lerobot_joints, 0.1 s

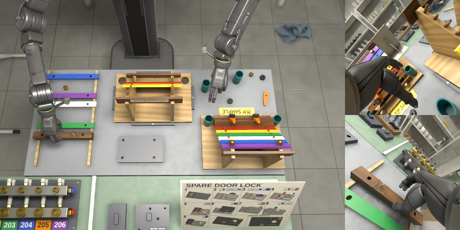R joints 47 28 -46 58 36 -50 23, 669 -261 79, 0 0 -100, 100 -1 0, 40, tips 13 13 104, 20 65 106, 5 66 105, -8 34 56, -18 33 50. L joints 90 76 -120 104 47 -23 46, 513 371 152, 10 0 -100, -98 20 -10, 81, tips 13 11 103, 20 -89 104, 6 -90 105, -8 -33 56, -18 -33 50. Torso joints 822. Base. Camera 1010 196 1246, -34 1 -94, 1 100 0
{"right_j1.pos": 46.7, "right_j2.pos": 28.2, "right_j3.pos": -46.4, "right_j4.pos": 58.0, "right_j5.pos": 35.5, "right_j6.pos": -49.7, "right_j7.pos": 22.7, "right_grip.pos": 49, "right_thumb_x.pos": 12.8, "right_thumb_y.pos": 13.0, "right_thumb_z.pos": 104.4, "right_index_x.pos": 19.5, "right_index_y.pos": 65.1, "right_index_z.pos": 105.7, "right_middle_x.pos": 5.0, "right_middle_y.pos": 65.8, "right_middle_z.pos": 105.5, "right_ring_x.pos": -8.5, "right_ring_y.pos": 33.7, "right_ring_z.pos": 55.5, "right_little_x.pos": -17.7, "right_little_y.pos": 33.0, "right_little_z.pos": 49.9, "left_j1.pos": 89.6, "left_j2.pos": 76.2, "left_j3.pos": -120.1, "left_j4.pos": 103.9, "left_j5.pos": 46.6, "left_j6.pos": -23.4, "left_j7.pos": 46.1, "left_grip.pos": 100, "left_thumb_x.pos": 12.7, "left_thumb_y.pos": 10.6, "left_thumb_z.pos": 103.2, "left_index_x.pos": 19.7, "left_index_y.pos": -89.0, "left_index_z.pos": 104.3, "left_middle_x.pos": 5.5, "left_middle_y.pos": -89.5, "left_middle_z.pos": 105.2, "left_ring_x.pos": -8.2, "left_ring_y.pos": -33.4, "left_ring_z.pos": 55.8, "left_little_x.pos": -18.1, "left_little_y.pos": -32.6, "left_little_z.pos": 50.3, "t1.pos": 821.8, "forward.pos": 0.0, "left.pos": 0.0, "turn_left.pos": 0.0}

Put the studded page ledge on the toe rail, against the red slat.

{"right_j1.pos": 46.6, "right_j2.pos": 27.9, "right_j3.pos": -46.4, "right_j4.pos": 57.2, "right_j5.pos": 35.2, "right_j6.pos": -49.1, "right_j7.pos": 22.7, "right_grip.pos": 49, "right_thumb_x.pos": 12.8, "right_thumb_y.pos": 13.1, "right_thumb_z.pos": 104.4, "right_index_x.pos": 19.5, "right_index_y.pos": 65.1, "right_index_z.pos": 105.7, "right_middle_x.pos": 5.0, "right_middle_y.pos": 65.8, "right_middle_z.pos": 105.5, "right_ring_x.pos": -8.5, "right_ring_y.pos": 33.7, "right_ring_z.pos": 55.2, "right_little_x.pos": -17.8, "right_little_y.pos": 33.0, "right_little_z.pos": 49.8, "left_j1.pos": 89.6, "left_j2.pos": 76.2, "left_j3.pos": -120.1, "left_j4.pos": 103.9, "left_j5.pos": 46.6, "left_j6.pos": -23.4, "left_j7.pos": 46.0, "left_grip.pos": 100, "left_thumb_x.pos": 12.6, "left_thumb_y.pos": 10.3, "left_thumb_z.pos": 103.3, "left_index_x.pos": 19.7, "left_index_y.pos": -89.0, "left_index_z.pos": 104.2, "left_middle_x.pos": 5.5, "left_middle_y.pos": -89.5, "left_middle_z.pos": 105.3, "left_ring_x.pos": -8.3, "left_ring_y.pos": -33.4, "left_ring_z.pos": 55.6, "left_little_x.pos": -18.0, "left_little_y.pos": -32.6, "left_little_z.pos": 50.3, "t1.pos": 821.8, "forward.pos": 0.0, "left.pos": 0.0, "turn_left.pos": 0.0}
